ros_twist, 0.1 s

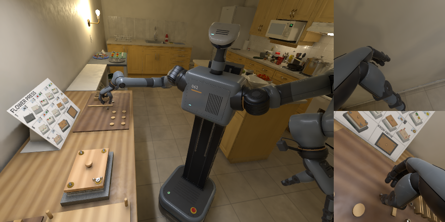R 228 -708 950, 0 0 -100, 66 -75 0, 28, tips 17 25 123, 26 69 124, 6 69 125, -13 40 67. L 379 443 1116, -1 0 -100, -50 -87 1, 96, tips 17 13 122, 29 -106 123, 6 -107 125, -18 -107 121. Camera 839 223 1548, -72 -45 -53, -57 82 8

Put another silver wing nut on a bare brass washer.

right_twist: {linear: {x: -0.047, y: -0.047, z: -0.097}, angular: {x: 0.04, y: 0.04, z: -0.15}}
right_gripper: {position: 0.028}
right_thumb: {thumb_x: 0.000, thumb_y: 0.000, thumb_z: 0.000}
right_index: {index_x: 0.000, index_y: 0.000, index_z: 0.000}
right_middle: {middle_x: 0.000, middle_y: 0.000, middle_z: 0.000}
right_ring: {ring_x: 0.000, ring_y: 0.000, ring_z: 0.000}
left_twist: {linear: {x: 0.000, y: 0.000, z: 0.000}, angular: {x: 0.00, y: 0.00, z: 0.00}}
left_gripper: {position: 0.096}
left_thumb: {thumb_x: 0.000, thumb_y: 0.000, thumb_z: 0.000}
left_index: {index_x: 0.000, index_y: 0.000, index_z: 0.000}
left_middle: {middle_x: 0.000, middle_y: 0.000, middle_z: 0.000}
left_ring: {ring_x: 0.000, ring_y: 0.000, ring_z: 0.000}
